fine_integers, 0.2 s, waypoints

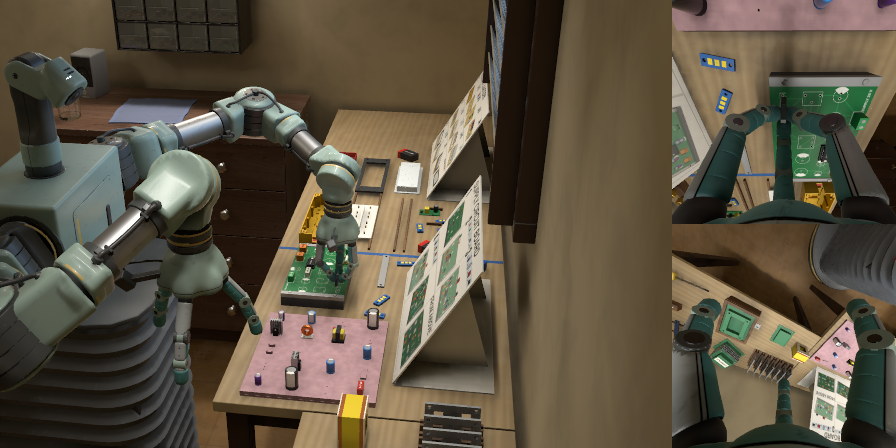R 386 -319 318, 0 0 -100, 0 100 0, 142, tips 0 -82 147, 71 41 147, -71 41 147. L 491 324 53, -1 -4 -100, -87 -49 2, 4, tips 0 10 146, 9 -5 147, -8 -5 146. Base. Camera 708 -1236 984, -12 88 -46, 99 14 0
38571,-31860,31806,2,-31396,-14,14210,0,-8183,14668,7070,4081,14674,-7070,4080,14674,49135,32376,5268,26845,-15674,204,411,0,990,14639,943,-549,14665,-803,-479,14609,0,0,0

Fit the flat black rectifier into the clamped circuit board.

38561,-31881,31804,4,-31385,-6,14210,0,-8180,14669,7067,4080,14675,-7068,4079,14675,49330,32685,4532,26876,-15693,325,0,0,538,14428,417,-88,14363,-415,-194,14404,12,-9,-1
